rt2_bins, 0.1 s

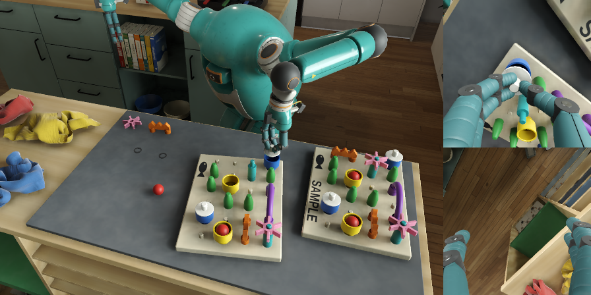R 364 -377 1057, 0 1 -100, 32 95 1, 126, tips 0 -75 146, 12 74 147, -12 74 147. L 339 462 966, 0 -7 -100, 27 96 -7, 2, tips 0 10 144, 12 -8 146, -12 -10 147. Base. Camera 983 977 1661, -50 -57 -65, -75 67 -2

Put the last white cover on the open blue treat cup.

0 128 128 128 128 128 128 0 128 128 128 128 128 128 128 128 128 128 129 126 127 128 128 255 128 128 128 128 128 128 128 128 128 128 128 128
